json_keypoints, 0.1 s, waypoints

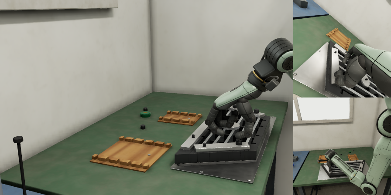R 453 262 64, 0 0 -100, 99 -13 0, 16, tips 25 30 132, 23 79 130, 8 52 89, -13 48 80. Base. Camera 386 1175 417, 31 -92 -25, -95 -31 -4
{"arm": {"points": [453.6, 261.7, 184.5, 435.5, 264.4, 64.5, 471.0, 259.7, 64.4], "thumb": [24.8, 30.4, 132.3], "index": [23.3, 78.8, 130.5], "middle": [7.9, 52.0, 88.9], "ring": [-13.1, 48.4, 79.8]}, "base": [0.0, 0.0, 0.000]}

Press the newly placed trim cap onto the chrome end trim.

{"arm": {"points": [495.6, 217.8, 191.8, 477.2, 219.4, 71.9, 513.2, 214.9, 71.8], "thumb": [22.3, 31.5, 131.2], "index": [23.3, 78.6, 130.5], "middle": [7.9, 52.1, 89.1], "ring": [-13.1, 48.4, 80.0]}, "base": [-0.7, 0.0, 0.000]}
